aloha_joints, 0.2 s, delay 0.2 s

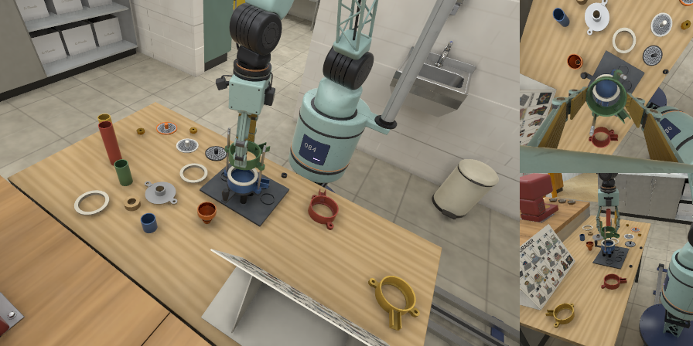R joints 10 19 129 1 32 59, 562 -88 216, -1 1 -100, -93 -36 0, 94. Torso joints 83. Base. Camera 1130 256 774, -64 -32 -70, -54 83 11
[0.169, 0.335, 2.252, 0.014, 0.564, 1.024, 0.53, 0.083, 0.000, 0.000, 0.000]

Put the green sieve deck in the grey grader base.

[0.169, 0.412, 2.295, 0.015, 0.440, 1.023, 0.47, 0.083, 0.000, 0.000, 0.000]
